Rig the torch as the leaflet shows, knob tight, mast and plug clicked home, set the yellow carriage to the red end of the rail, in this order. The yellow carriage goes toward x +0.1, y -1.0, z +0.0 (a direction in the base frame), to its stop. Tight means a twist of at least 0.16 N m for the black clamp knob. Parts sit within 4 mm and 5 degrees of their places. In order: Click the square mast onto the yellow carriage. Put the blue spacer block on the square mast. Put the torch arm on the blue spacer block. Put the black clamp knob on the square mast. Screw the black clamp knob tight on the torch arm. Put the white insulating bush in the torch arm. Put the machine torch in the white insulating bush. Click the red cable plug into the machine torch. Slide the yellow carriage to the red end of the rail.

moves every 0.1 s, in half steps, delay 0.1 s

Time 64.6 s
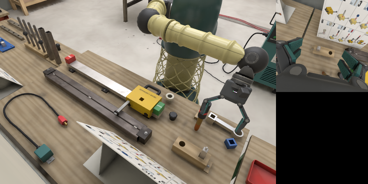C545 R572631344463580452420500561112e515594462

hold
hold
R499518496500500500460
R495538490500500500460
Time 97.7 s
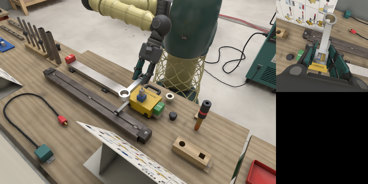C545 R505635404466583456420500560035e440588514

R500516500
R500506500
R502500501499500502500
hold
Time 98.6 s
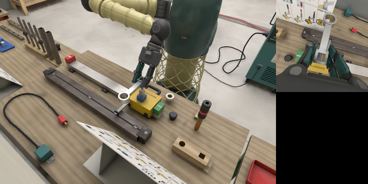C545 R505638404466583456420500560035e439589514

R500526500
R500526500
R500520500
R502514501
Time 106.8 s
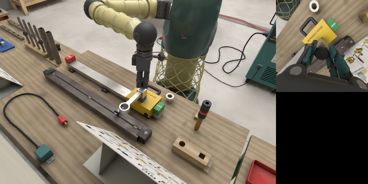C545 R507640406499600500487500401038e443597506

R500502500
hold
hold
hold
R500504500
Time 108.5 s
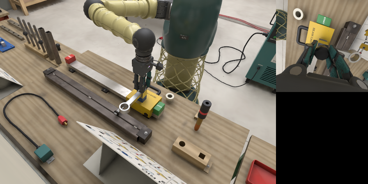C545 R507645406501600500426501433039e442597506

R498508499500606500500e501486504
R498508499500608500500e501486504
R498508499500606500500e501486504
R498508499500588500500e501488502
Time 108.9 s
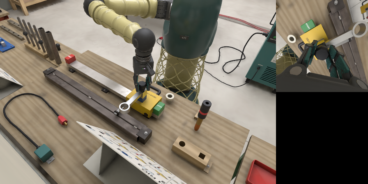C545 R507645406500600500400500505039e443594507

R498508499500560500500
R498508499500542500500
R498508499500536500500
R498508499500534500500
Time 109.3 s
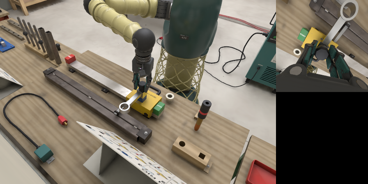C545 R506645406500600500409500541039e443591507

R498508499500534500500
R498508499500544500500
R498508501500570500500e502494501
R498508501500594500500e501490502
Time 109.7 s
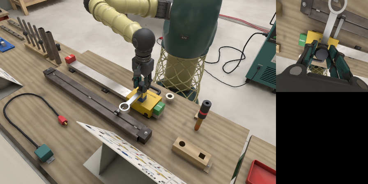C545 R506645406500600500429500570039e444590508

R498508501500606500500e503484505
R499508502500608500500e503482505
R499508502500606500500e503484505
R499508502500606500500e505480506
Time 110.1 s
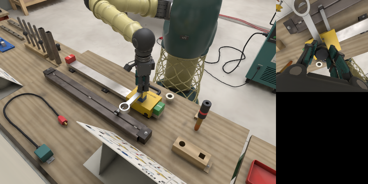C545 R506645406500600500499500600039e445586509

R499508502500606500500e505480506
R499508502500604500500e505480506
R499508502500572500500
hold
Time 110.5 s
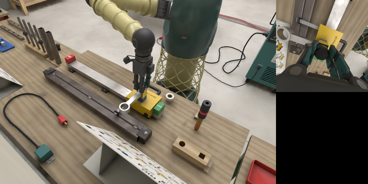C545 R506645406500600500563499578039e446581509

R499508502500506500500
hold
R500500500500500500500
hold
hold
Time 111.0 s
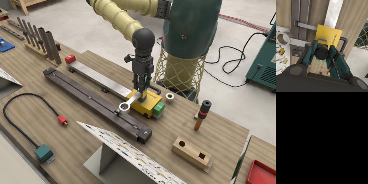C545 R506645406500600500565499576039e446581509

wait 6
R500500500500500500516
hold
hold
hold
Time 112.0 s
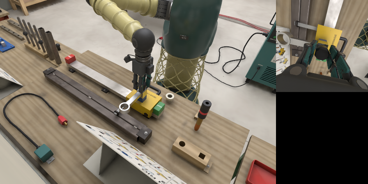C545 R506645406501600501565499576055e446581509

R502500501500482500500
R502500501500440500500
R500500500500408500500
R501500498500400500500e493526496
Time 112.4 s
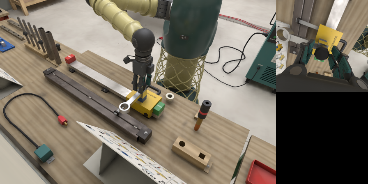C545 R506645406500600501540499592055e446583509

R501502498500398500500
R501502498500398500500
R502498501500398500500e493524496
R502498501500398500500
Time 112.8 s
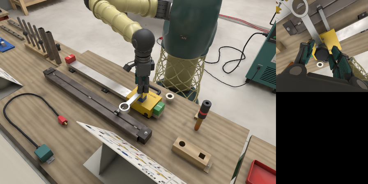C545 R506645406500600501465499594055e444588508

R500500500500398500500
R502502501500398500500
R504500501500396500500e497520495
R502498501500398500500
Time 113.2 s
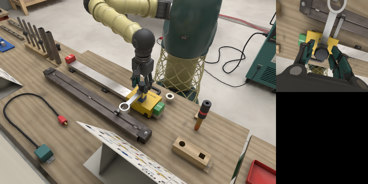C545 R507645406500600501410500543055e443592507

R500500500500398500500
R502500501500398500500e497518495
R504500501500398500500
R502500501500398500500
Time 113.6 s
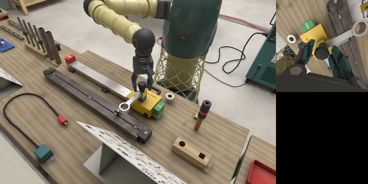C545 R507645406500600500405500469055e443596507

R500500500500398500500e500518494
R502500501500396500500
R502500501500396500500
R502500501499398502500
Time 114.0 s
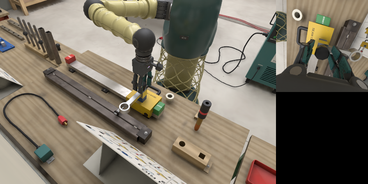C545 R507645406500600500454500411055e442599506

R502500501499398502500e499514496
R499500502500398500500
R499500502502398501500e496520499
R500500500500398500500
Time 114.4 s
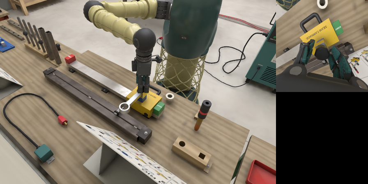C545 R506645406500600500528500404055e442602506

R502500499500398500500
R500498500500396500500
R499500502500396500500e499514498
R500500500500398500500
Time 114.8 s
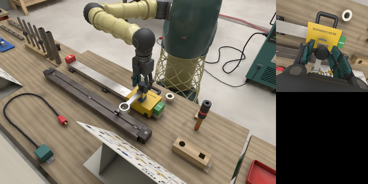C545 R507645406501600500587499451055e441605506

R500500500499402502500
R500498500499432502500
R502498501500472500500
hold
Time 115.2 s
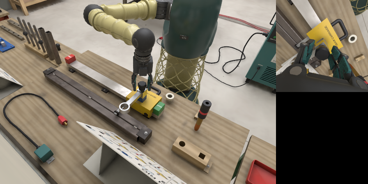C545 R506645406500600500600500508055e441606505

hold
R500500500500500500472
hold
hold
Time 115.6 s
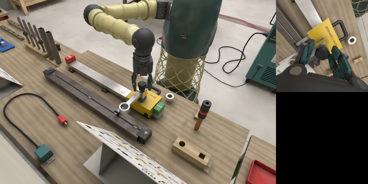C545 R506645406501600500600499509047e441606505

hold
R500500500500504500500
R500500500500536500500e501504498
R500502500500576500500
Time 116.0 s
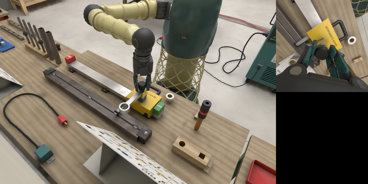C545 R507645406501600500600499504038e441606505

R500502500500596500500
R500502500500602500500
R500502500500602500500e499494504
R500502500500602500500
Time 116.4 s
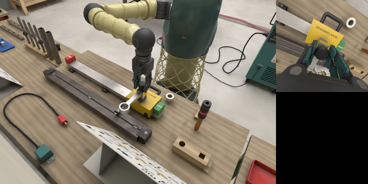C545 R507645406500600500578500438038e441603506

R500502500500604500500
R501502502500604500500
R501502502500602500500e502490501
R502502501500602500500
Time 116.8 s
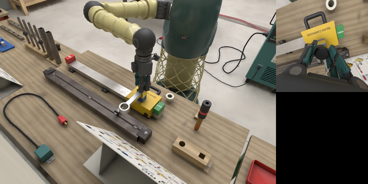C545 R507645406500600500513500401038e442601506

R502502501500602500500
R502502501500602500500e502490501
R502502501500602500500
R502502501500602500500
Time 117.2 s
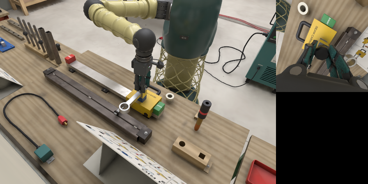C545 R507645406500600501441500419038e443598506

R502502501500604500500
R502502501500604500500e501490502
R502502501500602500500
R502502501500602500500
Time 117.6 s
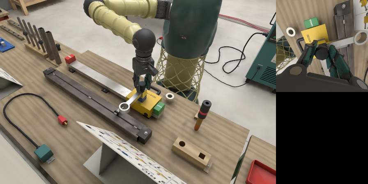C545 R507645406500600501401500484038e443595507

R502502501500604500500
R502502501500602500500e504488499
R502502501500602500500
R500502500500602500500
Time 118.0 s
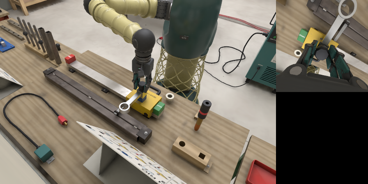C545 R506645406500600501418500557038e444591507

R500502500500602500500
R501502498500602500500e503486503
R501502498500604500500
R500502500500604500500
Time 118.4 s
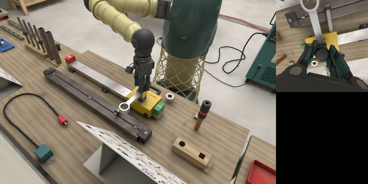C545 R506645406501600501480499598038e445587508

R500502500500602500500e505480504
R500502500500602500500
R500502500500590500500
R501502498500552500500
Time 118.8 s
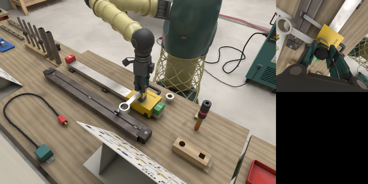C545 R506645406501600500553499585038e446582510

hold
R501502498500502500500
hold
hold
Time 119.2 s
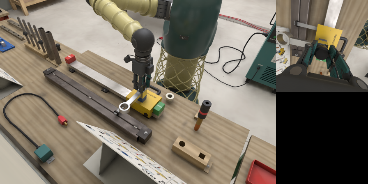C545 R506645406501600500565499576038e446581510

R500500500500500500500
hold
hold
hold
R500500500500500500516
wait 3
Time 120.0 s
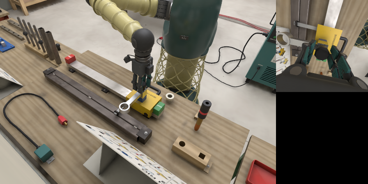C545 R506645406501600500565499576054e446581510

R502500499500492500500
R502500499500458500500
R500500500500422500500
R500500500500404500500e493524496
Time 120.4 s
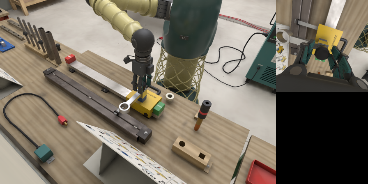C545 R506646406501600500548499588054e445583509

R500500500500400500500
R502500499500398500500
R500500500500398500500e495522494
R502500501500398500500
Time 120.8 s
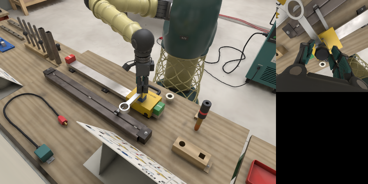C545 R506645406501600501475499597054e444588508

R500500500500398500500
R502498501500398500500e498520493
R502500501500398500500
R502500499500398500500
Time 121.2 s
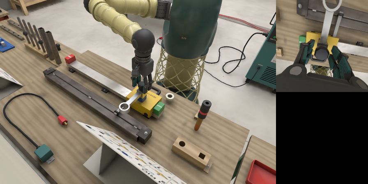C545 R507645406501600501415500552054e444592507

R502500501500398500500e497518495
R502500501500396500500
R502500501500396500500
R502500501500398500500e497518497
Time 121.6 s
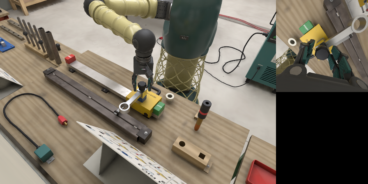C545 R507646406500600501403500478054e443595506

R502500501499398502500
R500502500499398502500
R502498501500398500500e496516499
R501498502500398500500
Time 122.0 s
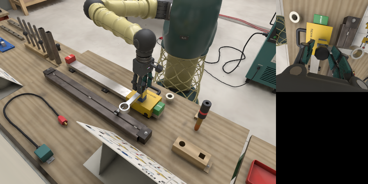C545 R507646406499600500445500416054e442598506

R502500501500398500500
R502500501502398501500e499516498
R502500501502398501500
R500500500500398500500
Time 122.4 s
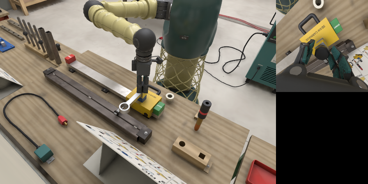C545 R507645406499600500519500402054e442602506

R499500502500398500500
R499500502500398500500e496516501
R500500500500398500500
R501500498500396500500
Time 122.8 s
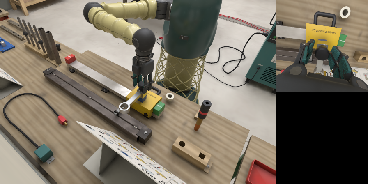C545 R507645406500600499581499442054e441604506

R500500500500396500500e499516498
R500500500500414500500
R500500500500454500500
hold
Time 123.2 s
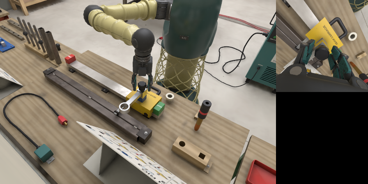C545 R506646406501600500600499506054e441607505

hold
hold
hold
R502500501500500500472
hold
